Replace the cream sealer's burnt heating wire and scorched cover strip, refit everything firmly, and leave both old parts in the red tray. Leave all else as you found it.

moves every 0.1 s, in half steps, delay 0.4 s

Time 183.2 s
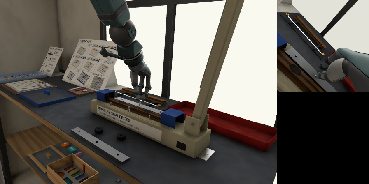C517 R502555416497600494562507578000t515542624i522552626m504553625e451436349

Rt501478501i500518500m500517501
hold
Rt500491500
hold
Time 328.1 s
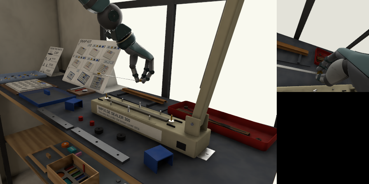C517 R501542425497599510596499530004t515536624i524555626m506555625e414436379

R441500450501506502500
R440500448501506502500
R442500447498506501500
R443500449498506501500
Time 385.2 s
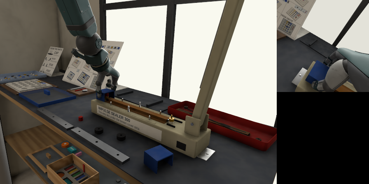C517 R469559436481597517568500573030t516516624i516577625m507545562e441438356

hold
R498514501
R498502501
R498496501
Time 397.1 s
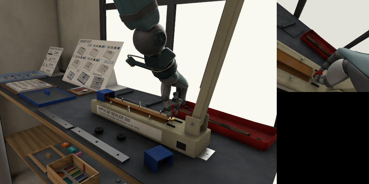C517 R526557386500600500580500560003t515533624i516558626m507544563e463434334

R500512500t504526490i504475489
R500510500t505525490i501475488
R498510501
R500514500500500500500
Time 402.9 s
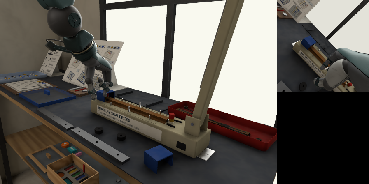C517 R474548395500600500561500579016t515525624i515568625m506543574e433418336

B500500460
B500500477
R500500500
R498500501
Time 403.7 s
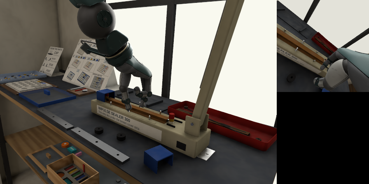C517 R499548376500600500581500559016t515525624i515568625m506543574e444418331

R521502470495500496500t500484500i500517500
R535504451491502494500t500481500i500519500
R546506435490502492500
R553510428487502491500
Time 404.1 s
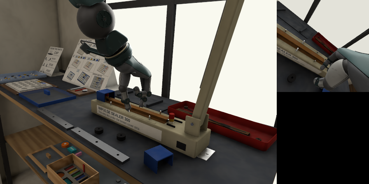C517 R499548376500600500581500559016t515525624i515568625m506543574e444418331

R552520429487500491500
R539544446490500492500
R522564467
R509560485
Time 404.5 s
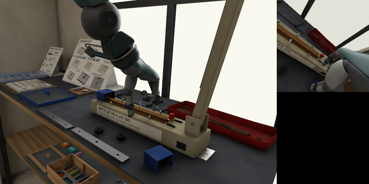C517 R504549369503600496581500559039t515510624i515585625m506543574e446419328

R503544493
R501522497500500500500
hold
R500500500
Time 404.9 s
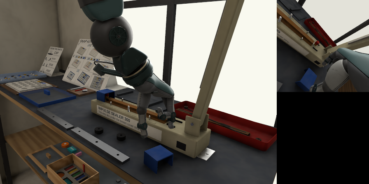C517 R513558356508599488581500558045t515505624i515588625m506543574e456424328

hold
R500502500
R502514499499498498500
R502528499496496498500
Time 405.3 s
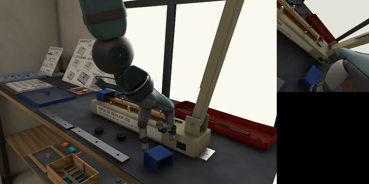C517 R514563355508599488582500558045t515505624i515588625m506543574e461428330

R501536497496494498500
R499536498
R499530498499498498500
R500522500
R500512500
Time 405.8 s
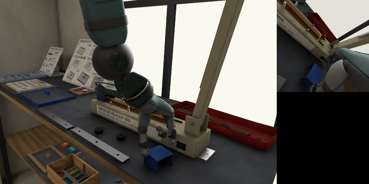C517 R514566355509599487581500559045t515505624i515588625m506543574e464430331

hold
R500500500
hold
Rt500507500i500494500
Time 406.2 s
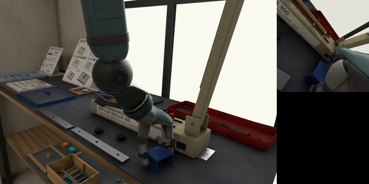C517 R514573355511598486579500561045t515505624i515588625m506543574e468435333

hold
Ri500494500
Rt500504500i500495500
Rt500503500i500495500
Rt500503500i500495500
Rt500499500i499500500
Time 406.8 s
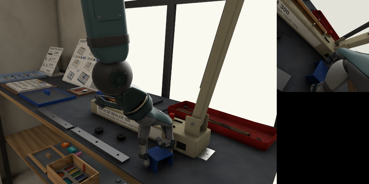C517 R514573355511598486579500561039t515510624i515584625m506543574e469435333

Rt501511499i501489499m500500499
Rt502524496i502477496m501500497
Rt503533492i504468491
Rm500500497
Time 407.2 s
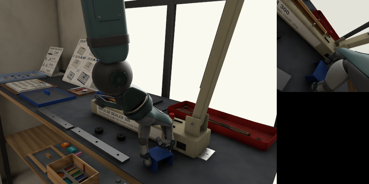C517 R514573355511598486579500561033t515513624i515579625m506543574e469435333

Rt503534491i504467490m500500497
Rm500500497
Rm500500497
hold
R500498500m500500497
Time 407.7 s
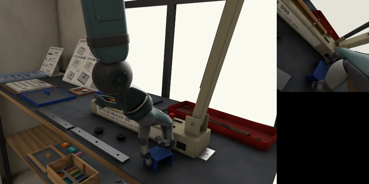C517 R514573355511598486579500561030t515515624i516577625m507543571e469435333

R500482500
R500462500m500500497
R500438500
R498422501
R495414503m500501498
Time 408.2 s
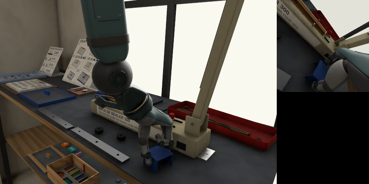C517 R514573355511598486579500561030t515516624i516577625m506543567e469435333

R490416511500496500500
R475442535497486499500
R467470564496476498500
R498490578496478498500
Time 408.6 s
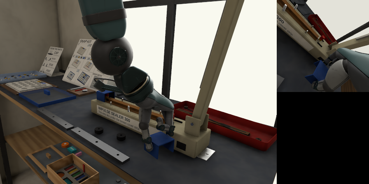C517 R514561355511598486579500561030t515516624i516577625m506543564e460426329

R539498582499484498500
R560502583499488498500
R564504580499490498500
R554514570499492498500
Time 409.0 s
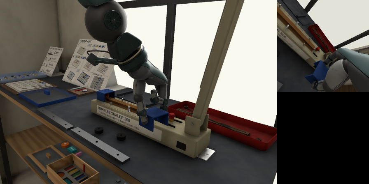C517 R510549362513598486573500568030t515516624i516577625m506544563e447419327

R545530555
R525538531502498499500
R508536512
R498522501
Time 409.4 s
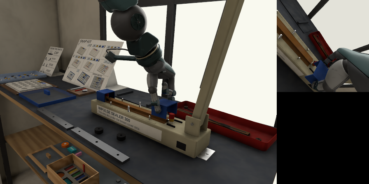C517 R520549378516598485566501575030t515516624i516577625m506544563e453424334

hold
hold
hold
R500506500
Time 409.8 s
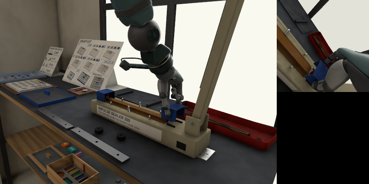C517 R527556386516598486564500577030t515516624i516577625m506544563e460431340

R503512501
R503514501
R500512500
hold
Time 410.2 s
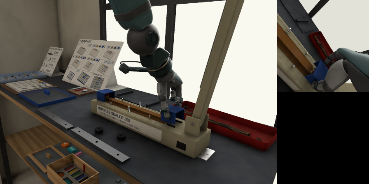C517 R527557386517598486564500576030t515516624i516577625m506544563e461432341

hold
hold
hold
R500502500
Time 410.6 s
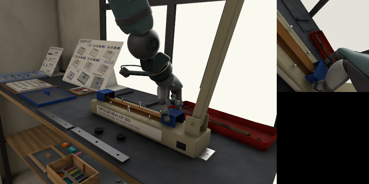C517 R527559386517598486564500576030t515516624i516577625m506544563e462433342

R500508500
R500514500
R500522500
R500528500
R500528500
hold
R500514500
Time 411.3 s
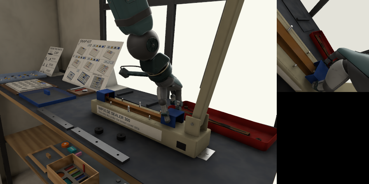C517 R527560386517598486564500576030t515516624i516577625m506544563e463434342

R499502498499500503500
R500496500
R500492500
R499492498500500500500
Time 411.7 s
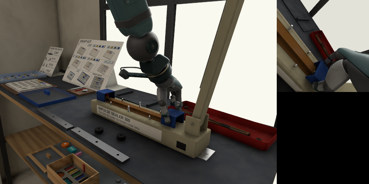C517 R527560386517598487564499576030t514515624i516576625m506544563e463434342

hold
hold
R500498500t501517497i501483497
R500500500t500499500i500499500
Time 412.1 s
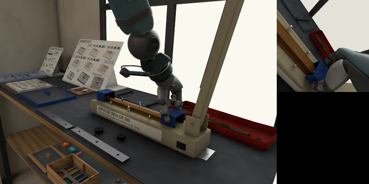C517 R527560386516598486565500576030t515515624i516576625m506544563e462434342

Rt500498500i500502500
Rt500496500i500504500
R499500498t500490500i500510500m500499503
Rt500489500i499512500m500499506
Rt500494500i499507500
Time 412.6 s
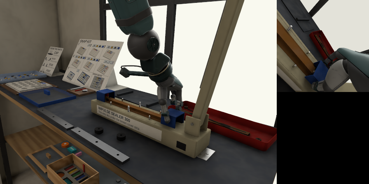C517 R527560386516598486565500576033t515513624i516577625m506544563e462434342

Rt500499500m500500506
R500498500t501502500m500500506
R500482500
R500466500t500501500m500500503
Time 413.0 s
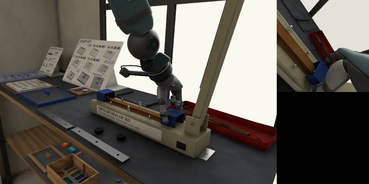C517 R527560386516598486565500576047t515504624i516588626m506543567e462434342

R499458498
R500462500
R500478500
hold
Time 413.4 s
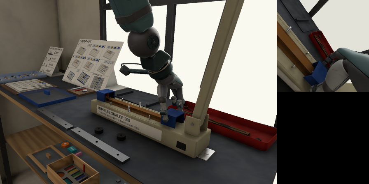C517 R527557386516598486565500576046t515505624i515589626m506543573e462433341

hold
hold
Rt500499500i500502500
Rt500493500i499508500
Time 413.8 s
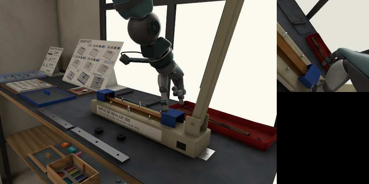C517 R527551386516598486565500576046t515505624i515589626m506543574e458429339

Rt500487500i500513499
Rt500485499i500514498
hold
hold
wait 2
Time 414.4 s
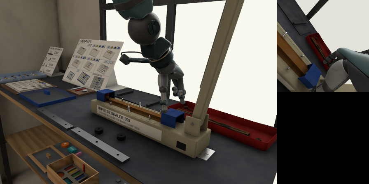C517 R527551386516598486565500576061t515495625i515599625m506543574e458429339

hold
R493490493501502502500t500512501i500487502
R483482480504506502500t500515501i500483499
R466484458505512504500t500514499i500485497
R451494439507518507500t500510494i500488487
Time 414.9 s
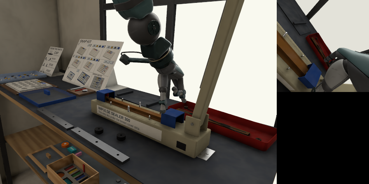C517 R527551386516598486565500576071t515488623i515606624m506543574e458429339

R442498428510524508500t501511487i501488484
R439500423510526508500t501510484i501489487
R437500421510526508500t501510488i501495494
R436500420509528511500t500505493i500497498
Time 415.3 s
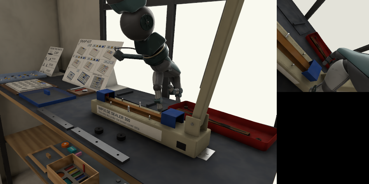C517 R521548380513598488569500572047t515504624i515588622m506543574e455425336

R440500425508528509500i500497500
R448500431509526506500t500502499i500499500
R473502451506520506500t500505499i500496499m500500499
R497502473503514505500t500503500i500499500m500500501
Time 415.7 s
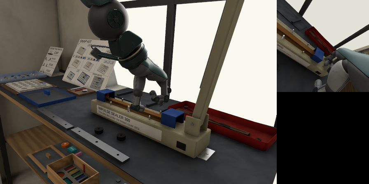C517 R508548364506600494582499557028t516517608i516575608m506543574e447419328

Rt501504500i501495499m500500499
Rt501500501i500501501m500500501
Rt500499500
hold
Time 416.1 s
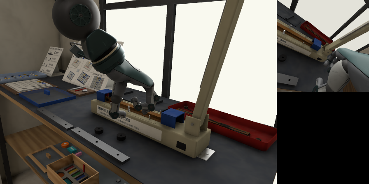C517 R499548353501600499590499544024t516519606i516573607m506543574e442415322

R502500499
B500500508
B500500523
B500500540
R498500501 B500500554
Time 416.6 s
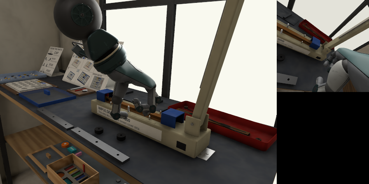C517 R499548352500600500591500541021t517521606i517572608m506543574e442415322

B500500565
B500500570
B500500571
B500500567
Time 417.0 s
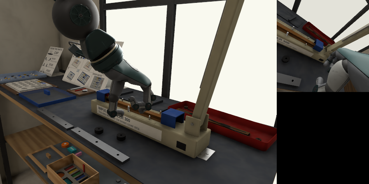C517 R496548356500600500588500547022t516521606i517573608m506543574e440415323

B500500559
B500500547
B500500532
B500500515
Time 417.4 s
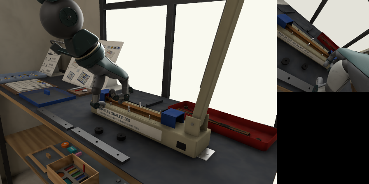C517 R482548370500600500577500563022t516521606i517573608m506543574e434415326

R502500499 B505500504
B516500499
B530500499
B542500499
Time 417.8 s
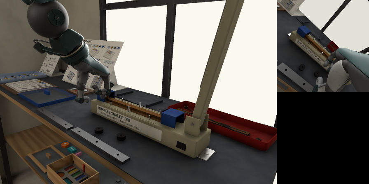C517 R471548379500600500568500574022t516521606i517573608m506543574e430415328

B552500500
B559500500
R498500501 B563500500
B564500500
